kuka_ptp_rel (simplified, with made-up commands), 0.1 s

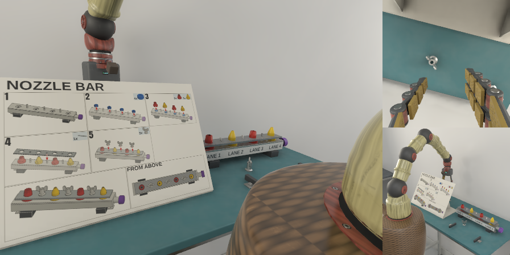R joints -23 35 20 75 -1 49 -1, 662 261 132, 0 -1 -100, -40 92 -1, 64. Torso joints 282. Base. Camera 0 247 289, 89 -37 -25, -37 -93 6

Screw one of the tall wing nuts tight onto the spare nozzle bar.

PTP_REL {A1 -1.01, A2 1.37, A3 -0.48, A4 -1.58, A5 0.50, A6 0.59, A7 -3.09}
